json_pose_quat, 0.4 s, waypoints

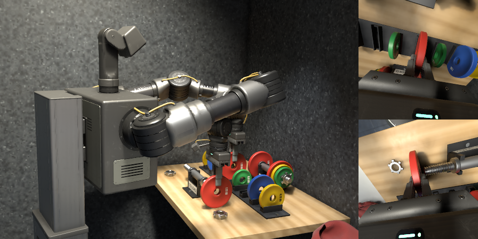R 440 -86 953, 0 0 -100, 22 98 0, 15. L 656 73 972, -1 0 -100, 23 97 0, 15. Base. Camera -422 -1141 1436, 54 82 -18, 84 -54 2
{"right": {"position": [0.440, -0.086, 0.953], "rotation": [0.000, -0.111, -0.994, 0.001], "gripper": 0.015}, "left": {"position": [0.656, 0.073, 0.972], "rotation": [0.003, -0.114, -0.994, 0.002], "gripper": 0.015}, "base": [0.000, 0.000, 0.000]}

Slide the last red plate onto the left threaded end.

{"right": {"position": [0.437, -0.085, 0.958], "rotation": [-0.002, -0.112, -0.994, 0.002], "gripper": 0.000}, "left": {"position": [0.606, 0.117, 1.013], "rotation": [0.001, -0.113, -0.994, 0.002], "gripper": 0.000}}
